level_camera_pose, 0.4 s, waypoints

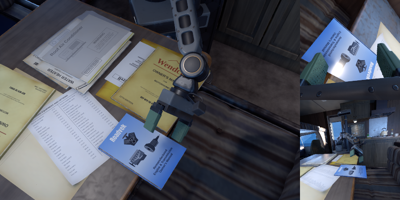R 41 651 324, -43 52 -74, -75 -66 -4, 94. Camera 734, 0 84 55, 100 0 0
R510663331457552426425434496094

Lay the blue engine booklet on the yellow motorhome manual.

R523662333456542420457412478094
